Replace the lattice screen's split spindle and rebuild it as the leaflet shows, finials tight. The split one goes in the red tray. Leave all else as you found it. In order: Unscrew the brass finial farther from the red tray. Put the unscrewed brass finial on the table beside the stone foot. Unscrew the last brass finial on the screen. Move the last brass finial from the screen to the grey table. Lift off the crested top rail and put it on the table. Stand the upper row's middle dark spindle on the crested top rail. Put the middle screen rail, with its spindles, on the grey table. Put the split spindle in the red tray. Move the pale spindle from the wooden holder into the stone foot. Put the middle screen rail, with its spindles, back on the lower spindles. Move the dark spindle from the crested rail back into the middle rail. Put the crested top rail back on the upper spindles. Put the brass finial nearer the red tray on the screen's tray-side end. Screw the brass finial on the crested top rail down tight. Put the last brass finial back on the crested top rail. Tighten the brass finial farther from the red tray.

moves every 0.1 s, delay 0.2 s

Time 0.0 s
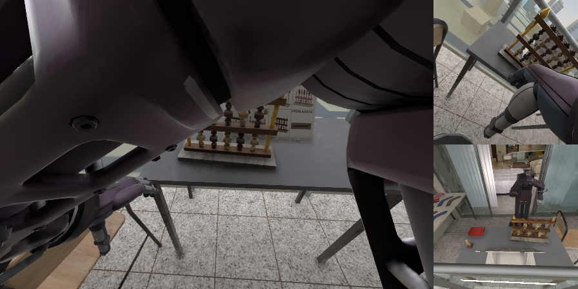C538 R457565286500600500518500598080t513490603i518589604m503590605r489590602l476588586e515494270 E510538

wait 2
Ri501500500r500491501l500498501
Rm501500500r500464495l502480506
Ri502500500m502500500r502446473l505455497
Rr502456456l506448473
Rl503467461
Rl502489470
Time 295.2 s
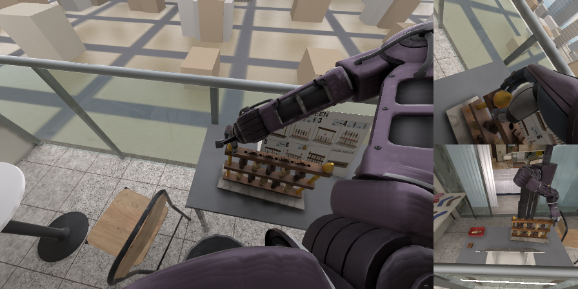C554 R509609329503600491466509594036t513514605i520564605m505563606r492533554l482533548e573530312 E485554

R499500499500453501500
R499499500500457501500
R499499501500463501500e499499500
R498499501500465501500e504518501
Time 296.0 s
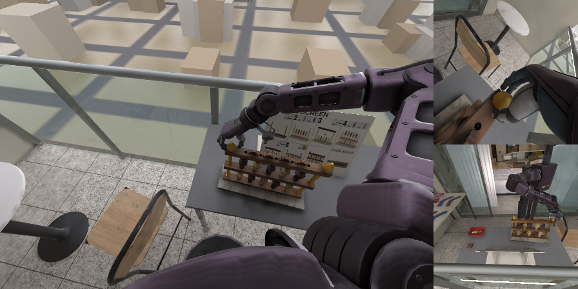C554 R510609329509600499400509504036t513515605i520563605m505563606r492533556l482533550e585538306 E485554

R498499499500442501500e469505522
R499500499500442500500e465499522
R500500499501442500500e459487521
R500500499501441500500e454474518
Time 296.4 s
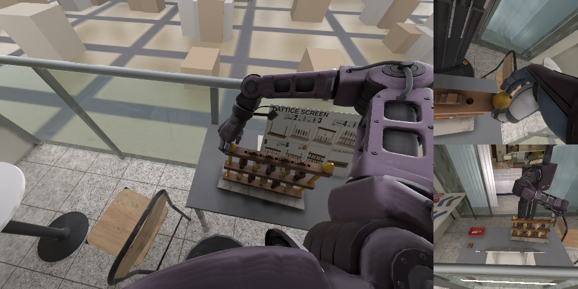C554 R510609329505600506435508425036t513515605i520563605m505563606r492533556l482533550e576544313 E485554

R500499499501442499500e452470514
R500499500501442499500e451468509
R501500500501442499500e453468504
R501499500501442499500e459472500
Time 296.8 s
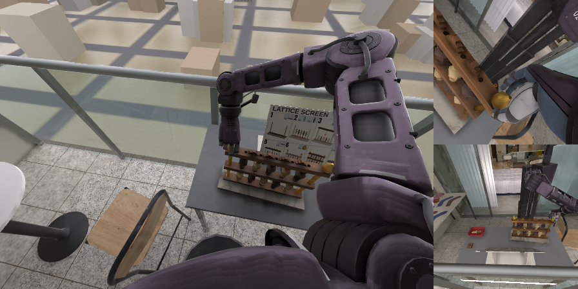C554 R510609329499600508502508400036t513515605i520563605m505563606r492533556l482533550e558536320 E485554

R500499500501451499500e472481498
R500499500501473499500
R500500500500491500500
R500500499500499500500
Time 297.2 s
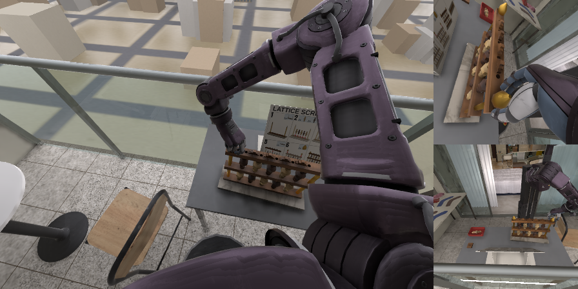C554 R510609329494600505577508436036t513515605i520563605m505563606r492533556l482533550e542525321 E485554

hold
hold
Rt500506500i500495500m501494500
hold
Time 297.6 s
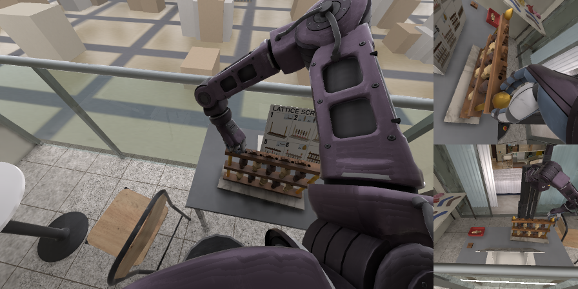C554 R510609329494600505578508438036t513515605i520563605m505563606r492533556l482533550e541524321 E485554

Rt500506500i500495500m500494500
Rt500506500i500495500m500495500
Rt501517495i499492498m499492497r500500499
Rt503532487i498485495m499485493r500500497l500500498
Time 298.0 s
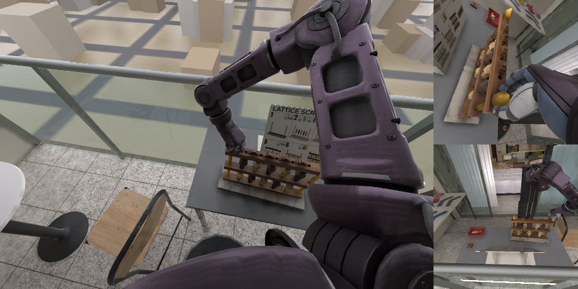C554 R510609329494600505578508438025t513520605i520558605m505558606r492533556l482533550e541524321 E485554

R499499499500509500500t504532486i498485495m499485493l501500498
R500499498500530500500t504531486i498484495m500484493e509503500
R500499497500549500500t504528488i498486495m500486494r500500498l501500498
R499499497500557500500t504527489r500500498e525505498
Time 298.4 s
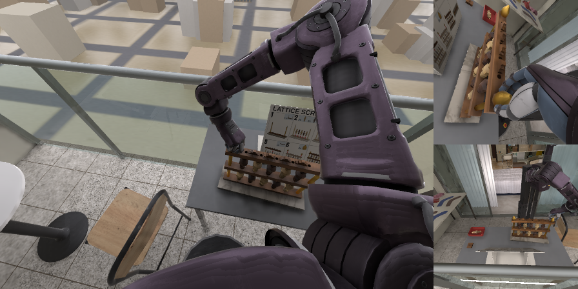C554 R510609329494600506572508431020t512523604i520556605m504556605r492533553l483533548e542524321 E485554

R499499498500557500500t504525491i498488496m500488495r500500498l500500498e536511496
R499499498501557500500t504522492i499490497m500490496r500500498l500500498e547523494
R499499497500558500500t503519494i499492498m500491497r500500498e554529489
R499499498500559500500t503515496i499494499m500493498r500500498l500500498e555529483
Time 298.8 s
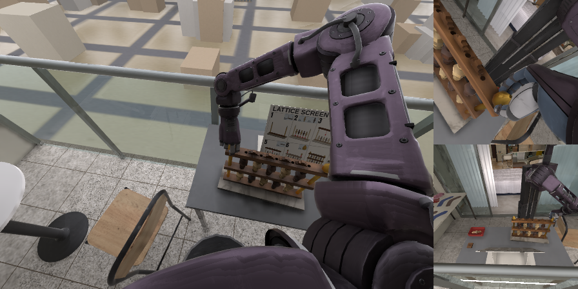C554 R510610329500600508500508400020t512523604i520555605m505555605r492533551l483533546e552528320 E485554

R499499498500558500500t503514497m500494498r500501498l500501498
R499499498500558500500t503512497i499495499m500495498e542511477
R499499498500558500500t503511497e538508476
R499499498500554500500t504510498i499496499r499501499l500501500
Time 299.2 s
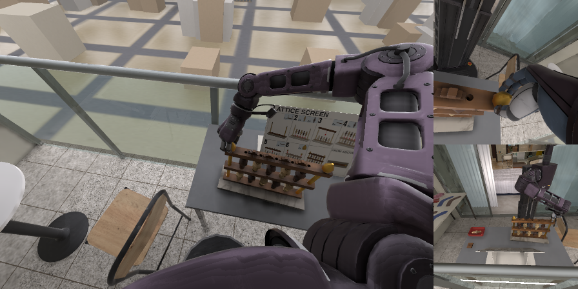C554 R510609329506600506433508426021t511522604i520556605m505556605r492533549l482533544e572538314 E485554

R499499499501551500500t504513497i499494498m500494498
R499499498501547501500t505518495i498491497m500491497e515497486
R498499498500543501500t504521493i498489496m500489496r500501499l500501499e516512488
R498499498500542500500t504523492i498488497m500488496e512524492
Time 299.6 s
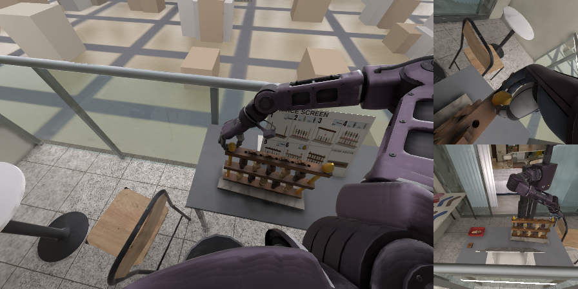C554 R510610329509600499401509505021t512522605i520556605m505556605r491535548l482534543e584537306 E485554

R499499498500546500500t505524491i498488496m500488495r500501499
R499499498501550500500t505525491m500487495
R499500499501554500500t505523492m500487495
R498500499501556500500e477505521
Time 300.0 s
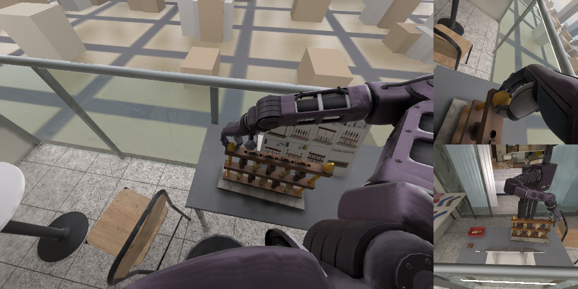C554 R510609329506600494423509564020t512523604i520556605m505556605r492536547l482535542e588543303 E485554

R498499499500557500500t504521493i499488497m500489496e460485529
R497500498500558500500t504520493i499489497e443459533
R498500499500559499500t504519494m500490496e429443528
R499499499500556499500t505517495i498491498m500491497e430448516
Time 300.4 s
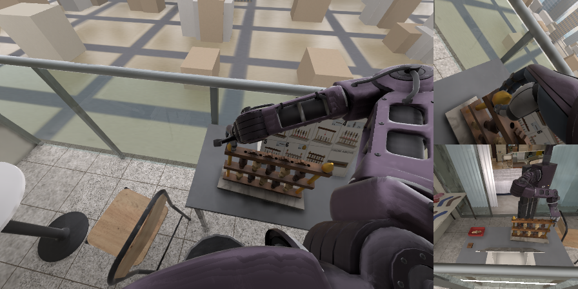C554 R509610329499600491493509599020t512523604i520556605m505556605r492536547l482535542e578545311 E485554

R499499499501538499500e453468507
R499499499501516499500t505515496i498492498
R500499499t507513496i499493498m501492497
Rt507512497m501493498
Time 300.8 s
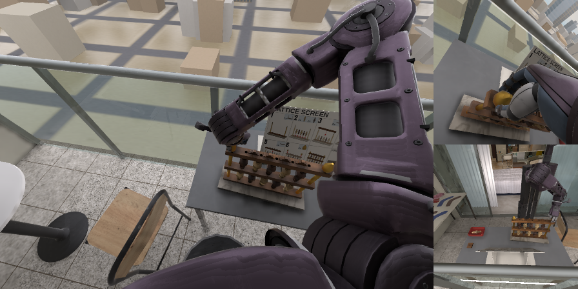C554 R510610329495600494554508584020t510523604i520556606m504557606r492536547l482535542e554525319 E485554

R499499499500501499500t507511497i499494498
R498499499500515500500t506515496i499493498m499493497e482487499
R499499499500529500500t506517495i499492497m499491496e467478498
R498499499500525500500t507519494i498490497e474483498
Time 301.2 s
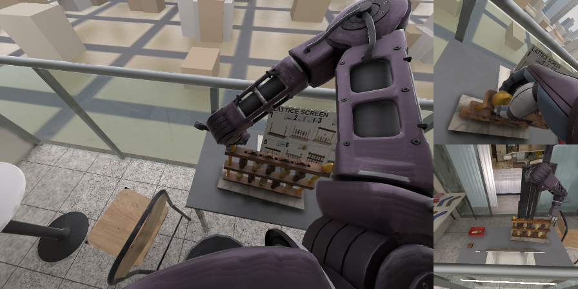C554 R510610329495600494557508582021t511522604i520556605m506556606r492536547l482535542e552525319 E485554

Rt508522493i498489497m500490496
Rt510524491i498487496m500487495
R499499500500501500500t511526490i498486495m499486494
Ri497487496m499487495
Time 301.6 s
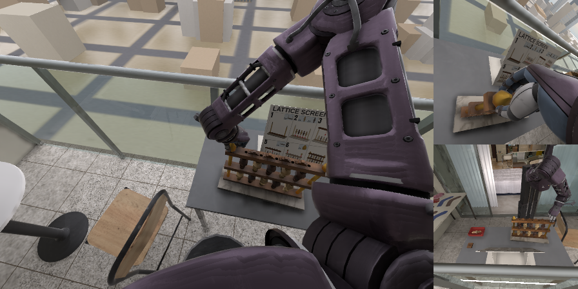C554 R510610329493600495577508564020t509523604i520556605m506556605r492536547l482535542e543519319 E485554

Rt509520494i498490497m499490496
Rt504508498i499496499m500496499
Rt500499500i501501500m501501500
Rt500497500i500503500m501503500
Rt501496500i500505500m501505500
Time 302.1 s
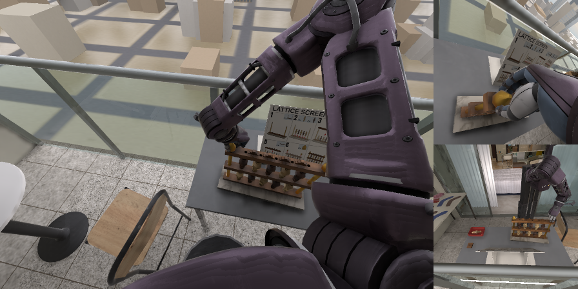C554 R510610329493600495577508563020t509522604i521555605m505556605r492536547l482535542e543519319 E485554

R499499499t503491500i500510500m500510500r500498502l500499501
Rt503492500i500508500m499508500r500498505l500498504
Rt503495500i499505500m499504500r500499504l500499503
Rt502499500i499501500r500501504l501499505
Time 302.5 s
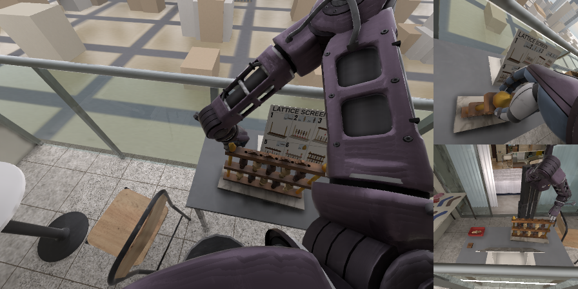C554 R510610329493600495577508563031t509517604i521561605m506562605r492535547l482535543e543519319 E485554

Rr500500504
Rl501499503
hold
Rr500500502l500500501
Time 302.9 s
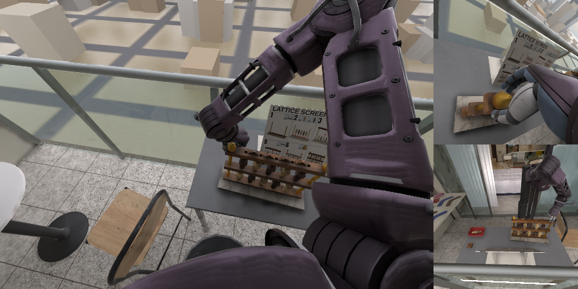C554 R510610329493600495577508563040t512513604i520566605m505566605r492534553l482533548e543519319 E485554

Rr500500501l500500501
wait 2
R499490499t500490500i500510500m500510500e497486494
R500478499500499500500e498473487
R505467500500496500500e512469482
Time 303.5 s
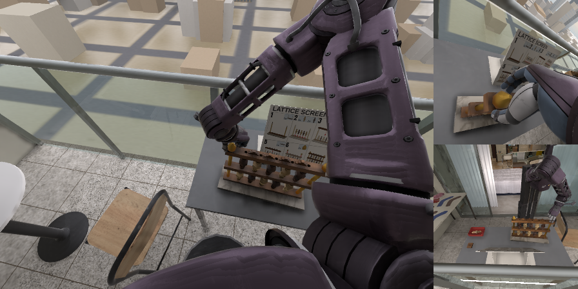C554 R510609329493600495577508563040t512513604i520566605m505566605r492534555l482533550e543519319 E485554

R513461502500492500500
R524460505500486500500
R530464507500483500500
R526473506500486500500
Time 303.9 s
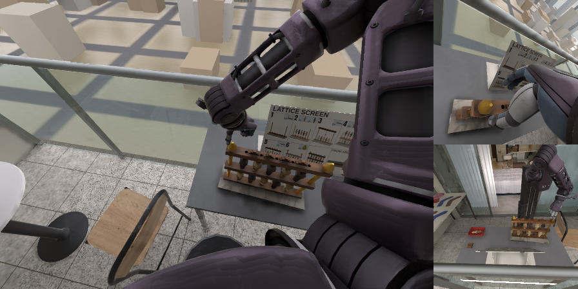C554 R514595330494600495571508569059t512503604i520575605m505576605r492534555l482533550e549507312 E485554

R519482504500490499500
R508490502
hold
hold
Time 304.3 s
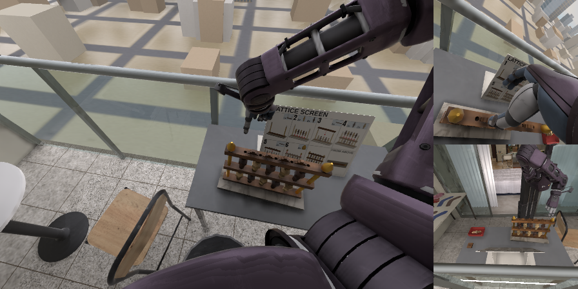C554 R524585333494600493557509582060t512503604i520576605m505576605r492534555l482533550e567504301 E485554

hold
hold
hold
hold
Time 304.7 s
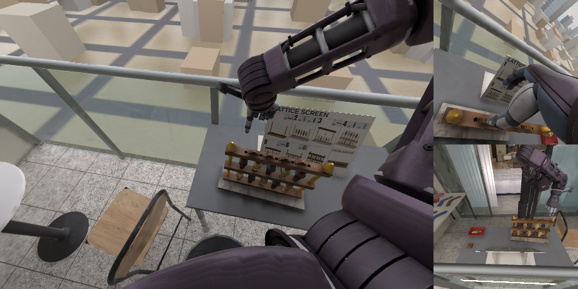C554 R524585333495600493557508582060t512503604i520576605m505576605r492534555l482533550e568503300 E485554

hold
hold
hold
hold
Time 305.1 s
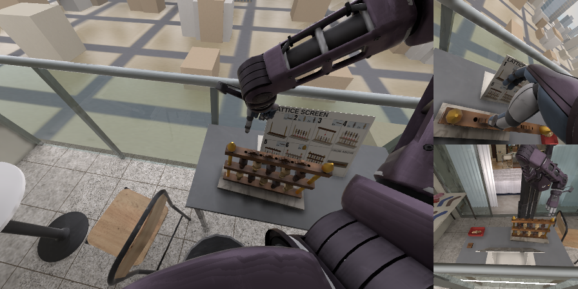C554 R524585333495600493557508582060t512503604i520576605m505576605r492534555l482533550e568503301 E485554

hold
hold
hold
hold
